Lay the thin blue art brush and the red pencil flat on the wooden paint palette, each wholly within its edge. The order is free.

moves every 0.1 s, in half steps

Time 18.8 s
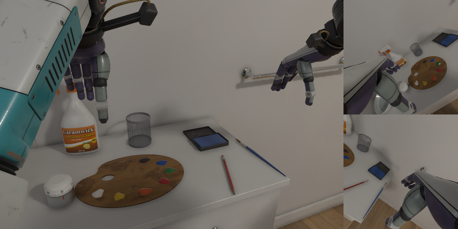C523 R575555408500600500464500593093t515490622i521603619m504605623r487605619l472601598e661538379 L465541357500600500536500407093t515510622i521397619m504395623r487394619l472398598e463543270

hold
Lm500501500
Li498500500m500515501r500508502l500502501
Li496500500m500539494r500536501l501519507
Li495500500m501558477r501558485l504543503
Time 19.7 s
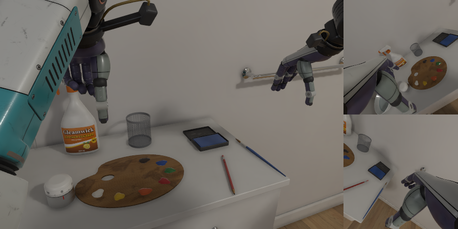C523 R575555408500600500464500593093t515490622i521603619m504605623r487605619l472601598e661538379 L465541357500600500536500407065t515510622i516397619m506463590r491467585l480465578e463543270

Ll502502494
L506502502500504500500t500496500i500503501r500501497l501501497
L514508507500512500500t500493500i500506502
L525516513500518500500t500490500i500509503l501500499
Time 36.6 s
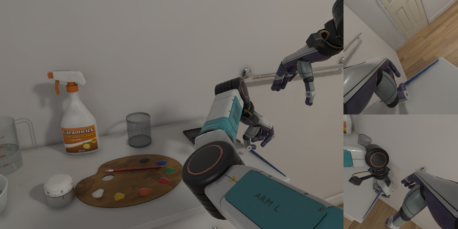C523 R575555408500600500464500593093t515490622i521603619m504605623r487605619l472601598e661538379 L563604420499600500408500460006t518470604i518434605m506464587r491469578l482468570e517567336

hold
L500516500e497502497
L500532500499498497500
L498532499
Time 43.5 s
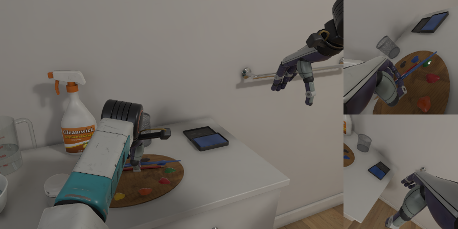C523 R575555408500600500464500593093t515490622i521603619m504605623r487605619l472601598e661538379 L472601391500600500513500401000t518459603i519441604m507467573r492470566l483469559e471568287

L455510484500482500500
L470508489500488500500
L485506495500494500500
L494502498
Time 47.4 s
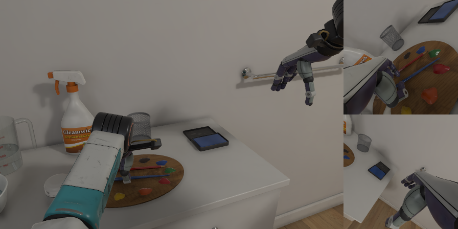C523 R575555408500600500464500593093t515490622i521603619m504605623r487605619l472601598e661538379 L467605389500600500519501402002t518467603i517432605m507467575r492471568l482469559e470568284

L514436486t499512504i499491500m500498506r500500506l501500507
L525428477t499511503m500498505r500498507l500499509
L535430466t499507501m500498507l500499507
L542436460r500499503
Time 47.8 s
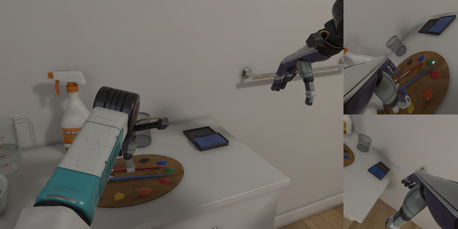C523 R575555408500600500464500593093t515490622i521603619m504605623r487605619l472601598e661538379 L472590385499600501520501402021t517480607i516423605m507465583r492469577l482469568e468563281

L544446458m500499504r500499501
L544456458
L540466465l500499501
L528478474
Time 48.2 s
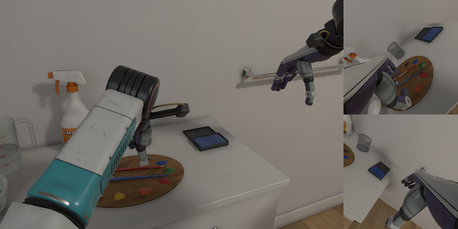C523 R575555408500600500464500593093t515490622i521603619m504605623r487605619l472601598e661538379 L481581376499600501520501402023t516481606i516423605m507464586r492468578l482468570e466560276

L515490486
hold
L500498500
hold
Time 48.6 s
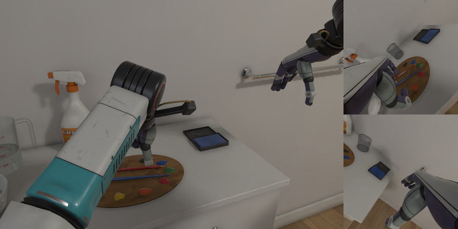C523 R575555408500600500464500593093t515490622i521603619m504605623r487605619l472601598e661538379 L483579374499600500520500402023t516481606i516423605m507464586r492468578l482468570e466560275

hold
hold
hold
hold
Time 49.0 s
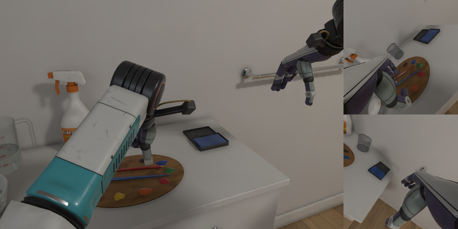C523 R575555408500600500464500593093t515490622i521603619m504605623r487605619l472601598e661538379 L483579374500600500520500402023t516481606i516423605m507464586r492468578l482468570e466560276

hold
hold
hold
hold
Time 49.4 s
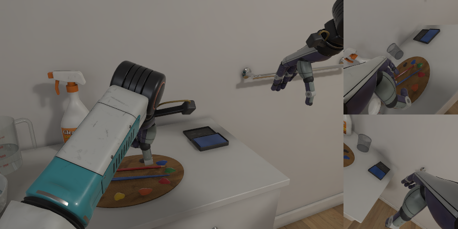C523 R575555408500600500464500593093t515490622i521603619m504605623r487605619l472601598e661538379 L483579374500600500520500402023t516481606i516423605m507464586r492468578l482468570e466560276

done
